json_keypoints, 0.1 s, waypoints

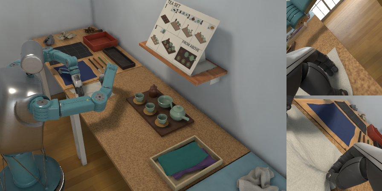R 651 -11 15, 0 0 -100, 7 100 0, 0, tips 18 45 122, 18 55 126, 5 47 123. L 468 12 16, 0 0 -100, 7 100 0, 45, tips 15 -17 125, 21 -77 126, 4 -77 125. Base. Camera -93 -1439 1098, 49 64 -59, 80 -60 1
{"right": {"points": [650.7, -11.2, 135.0, 650.6, -21.0, 15.0, 651.9, -1.1, 15.0], "thumb": [18.3, 44.7, 122.0], "index": [17.8, 55.0, 125.5], "middle": [4.8, 46.5, 123.2]}, "left": {"points": [467.8, 12.2, 136.5, 470.0, 44.6, 16.4, 465.2, -20.4, 16.5], "thumb": [14.9, -16.8, 124.8], "index": [20.7, -76.6, 125.7], "middle": [3.8, -77.4, 125.3]}, "base": [0.0, 0.0, 0.000]}

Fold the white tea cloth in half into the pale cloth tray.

{"right": {"points": [651.5, -12.3, 131.0, 651.1, -22.1, 11.0, 652.6, -2.2, 11.0], "thumb": [18.1, 61.9, 113.8], "index": [19.2, 37.8, 118.2], "middle": [4.5, 43.0, 120.9]}, "left": {"points": [467.2, 12.4, 132.8, 470.2, 44.9, 12.6, 464.8, -21.1, 12.9], "thumb": [14.9, -15.8, 123.8], "index": [20.6, -76.7, 125.6], "middle": [3.8, -77.5, 125.2]}, "base": [0.0, 0.6, 0.000]}
